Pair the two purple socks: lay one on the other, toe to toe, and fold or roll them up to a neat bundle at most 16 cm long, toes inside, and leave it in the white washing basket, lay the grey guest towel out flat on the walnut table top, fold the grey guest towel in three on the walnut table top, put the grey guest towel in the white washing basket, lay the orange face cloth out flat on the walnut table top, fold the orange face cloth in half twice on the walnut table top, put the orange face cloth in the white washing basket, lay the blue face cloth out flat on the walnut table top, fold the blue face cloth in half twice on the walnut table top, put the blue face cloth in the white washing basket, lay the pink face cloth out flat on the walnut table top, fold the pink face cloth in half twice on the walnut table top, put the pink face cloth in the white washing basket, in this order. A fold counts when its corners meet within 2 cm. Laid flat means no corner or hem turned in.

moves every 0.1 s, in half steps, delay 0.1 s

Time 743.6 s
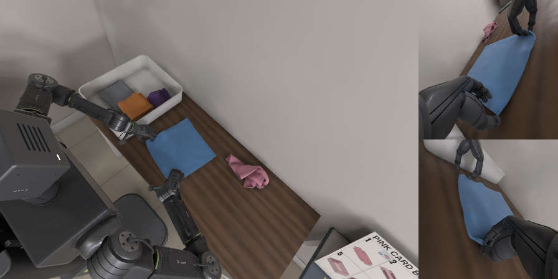C563 R491755320501600504520496598002t514534603i518548605m504549604r489545602l477546592e523703230 L454751368502600504401502486036t512485604i518436605m504436606r489436602l477434592e362682381

L502500501500514500500t500499500i500501500m500501500r500501500l500501500
L503500502500526500500
L503500502500536500500r500502500l500502500
L505498504500540500500t500499500i500501500m500501500l500501500
L506498505500540500500l500501500
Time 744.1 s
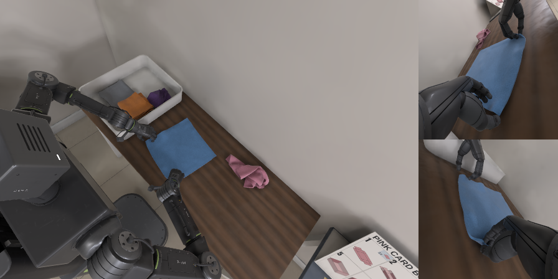C563 R491755320501600504520496598002t514534603i518548605m504549604r489545602l477546592e523703230 L455752369502600504400502509033t512484604i518438605m504438606r489438602l477436592e363679383

L506498505500536500500t500495499i500503499m500502499r500501500
L505498504500530500500t500498500i500502500m500502500l500501500
L503498502500522500500t500496500i500502500m500502500
L502498501500516500500t500501500i500499500m500499500r500501500
L500502500t500501500i500499500m499500500
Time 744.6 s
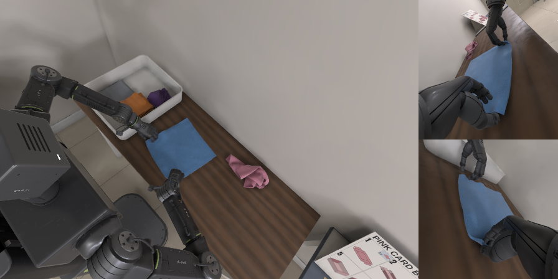C563 R491755320501600504520496598002t514534603i518548605m504549604r489545602l477546592e523703230 L456751370503600503404502528029t513481604i518440605m504439605r489439602l477437592e367675385

L498508499500504497500i500500501m500501500l500501500
L498512499499500494500i500501500m500501500
L498516499498500493500i500501500
L498516499
L498512499500500497500
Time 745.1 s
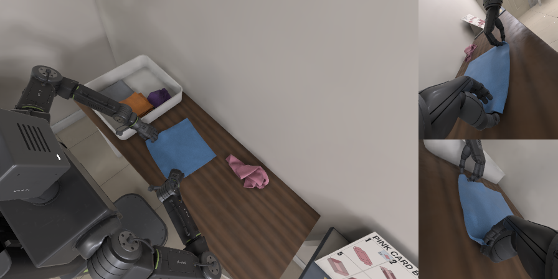C563 R491755320501600504520496598002t514534603i518548605m504549604r489545602l477546592e523703230 L456755370506600502404506529029t512481604i518440605m503440605r489439602l477438592e367676385

hold
hold
hold
L500502497498500499500
L500502497500500497500r500501500l500501500
L498502499499500494500t500499500
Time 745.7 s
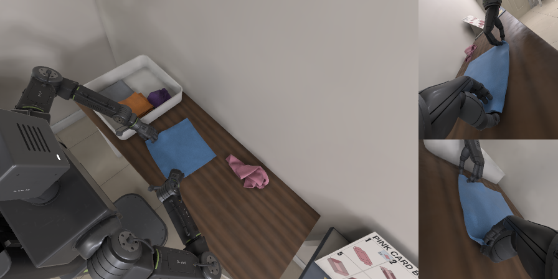C563 R491755320501600504520496598002t514534603i518548605m504549604r489545602l477546592e523703230 L456755370508600502405507529029t512481604i518441605m503440605r489439602l477438592e367676385

L500502500498500493500i500501500m500501500r500501500
L500502500496500492500t500496500i500503500r500506500l500506500
L501504498498500493500t501491499i500505499m500502500
L501504498498500493500t501485497i500507498m500503499r500505500
Lt501485496i500507498m500504499r500503500l500503500
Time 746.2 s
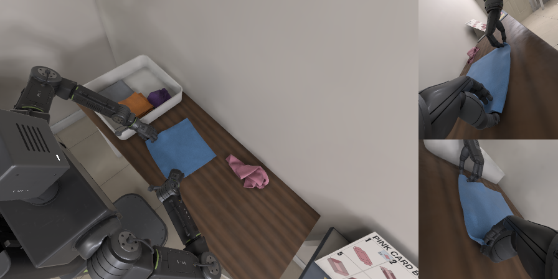C563 R491755320501600504520496598002t514534603i518548605m504549604r489545602l477546592e523703230 L456755370513599500405512529018t513474603i518446604m503443605r489446602l476444592e366676385

L502502497498500496500t501490497i500506499m500504499r500503500l500503500
L502500497500500497500m500503500
L502500497500500497500t500497500i500504500m500503500r500503500l501503500
L502500497500500497500
L502500497t500496499i500504499m500503500r500503500l500503500
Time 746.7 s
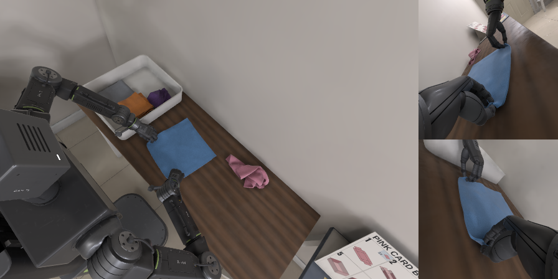C563 R491755320501600504520496598002t514534603i518548605m504549604r489545602l477546592e523703230 L457755370516599499405515529004t513466601i518451604m503448604r489450602l477448592e366676385

L504500498i500504499m500503500r500503500
Lt500498500i500503499l500502500
Ll500502500
L501500498t500499500r500501500
Lt500501500i499502500r500501500l500502500
Lt500503501i500501500r500501500
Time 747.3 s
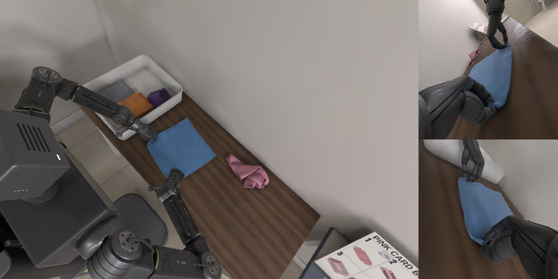C563 R491755320501600504520496598002t514534603i518548605m504549604r489545602l477546592e523703230 L457755369516599499406516529005t513468603i518452604m503450604r489454602l477453592e366677385

Lt500503502i500500501m500499501
Lt500503502
Lt500502501r500501500
Lm500501500r500502500l500501500
L500502497r500501500
L501502498t500502500i500498500m500500501r500498500l500498500
L502502497t500500501i500499500m500499500r500498500l500498500
L505502496t501495499i500502500m500501500r500501500l500501500
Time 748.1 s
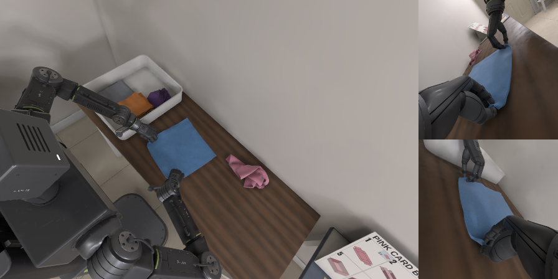C563 R491755320501600504520496598002t514534603i518548605m504549604r489545602l477546592e523703230 L458755369516599499406516529006t513469604i518452605m503451605r489454602l477452592e367677385

L505502496t501489497i500505499m500502499
L505502496t501487495i500507498m500503499
L505500496502500501500t501488495m500503499r500502500l500501500
hold
L502500497500500503500
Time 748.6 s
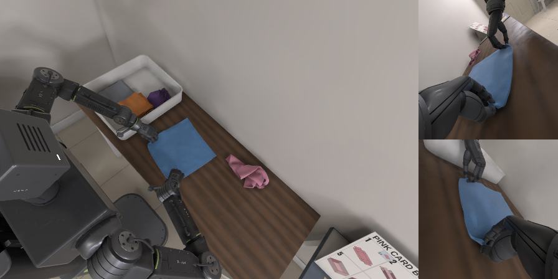C563 R491755320501600504520496598002t514534603i518548605m504549604r489545602l477546592e523703230 L459755369515599499405515529000t513466603i518453605m503453604r489457602l477454592e367677385

L502500497500500503500i499507498
L501500498502500504500l500501500
L501500498502500507500t501489496
hold
L501500498502500504500t502488496
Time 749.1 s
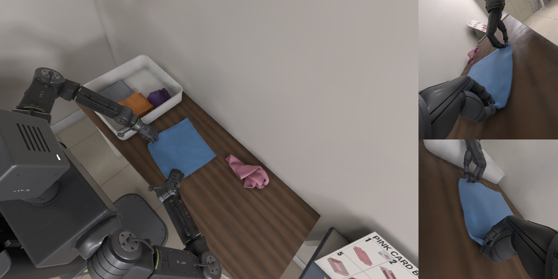C563 R491755320501600504520496598002t514534603i518548605m504549604r489545602l477546592e523703230 L459755369512599500405511529000t512466603i518454605m503453604r489457602l476455592e368678385

L501500498502500504500
Li499507497m500502499
hold
Li499508497r500501500l500501500
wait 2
R501496498 L499496502497494500500
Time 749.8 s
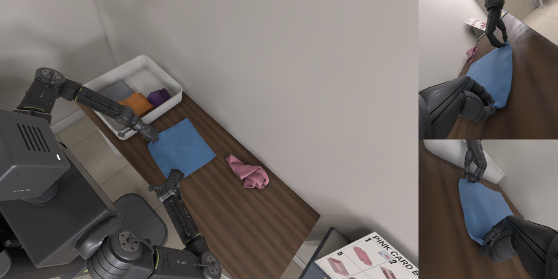C563 R491755320501600504520496598002t514534603i518548605m504549604r489545602l477546592e523703230 L459755369510599501405510529000t512466603i517453605m503453604r489458602l476456592e369678385

R501490498 L499490504495488504500
R504480498 L500480507491480506500
R506470499500502500500m500497499 L501468508487472508500
R509460502502506504500i500493497 L504460508484466508500
R512458504503510510500 L507458508482462507500
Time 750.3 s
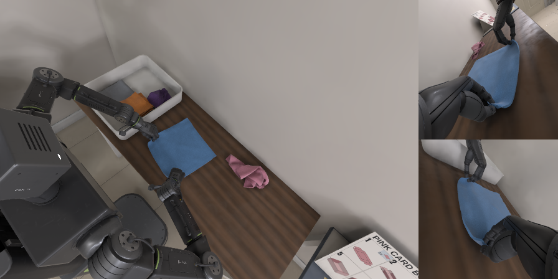C563 R492750320500600504522496598002t514534603i518548605m504548604r489545602l477546592e524701230 L459750370506600494401507512000t512465603i517453605m503453604r489458602l476456592e367677385

R515460506504518515500 L510460507482462504500
R518462509505522516500 L511462506483464502500
R517470508505522516500 L510470503487472500500
R514478505505516514500 L509478502493482500500
L506488499496490499500
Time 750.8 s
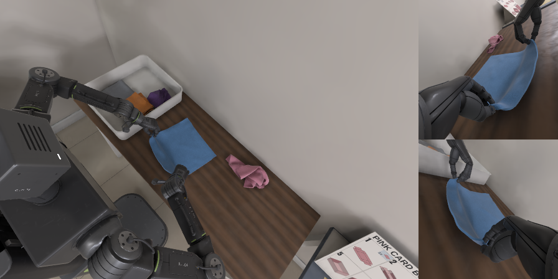C563 R496742322489599508536497593002t514534603i518548605m504549604r489545602l477546592e526699229 L462742372507598484401505487000t512465603i517453605m503453604r489458602l476456592e365677384

hold
hold
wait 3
R503492502500502500500 L503494502497498500500e506492505
R510484507498504503500 L508488506493496502500
R521472516497506508500 L518478516487490508500
